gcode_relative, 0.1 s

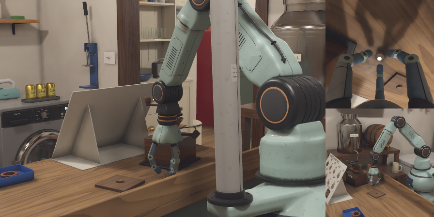R 459 68 26, 1 0 -100, -52 85 -1, 40, tips 0 -28 147, 24 14 147, -24 14 146. Base. Camera -766 710 457, 88 -45 -17, -46 -89 -1

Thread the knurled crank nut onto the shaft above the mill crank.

G91 G1 X-0.3 Y0.3 Z-2.9 A0.0 B0.0 C0.0 S39.7
